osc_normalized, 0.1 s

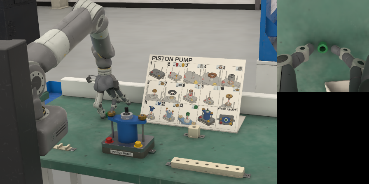R 751 -15 27, 0 0 -100, 94 -35 0, 40, tips 0 -33 176, 30 119 162, 0 30 178, -30 119 162. Base. Camera -1073 -658 745, 92 25 -31, 25 -97 -4

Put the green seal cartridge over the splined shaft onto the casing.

[0.000, 0.000, 0.000, 0.000, 0.000, 0.000, 0.60, 0.000, 0.006, 0.000, 0.000, 0.000, 0.000, 0.000, -0.006, 0.000, 0.000, 0.000, 0.000, 0.000, 0.000, 0.000]
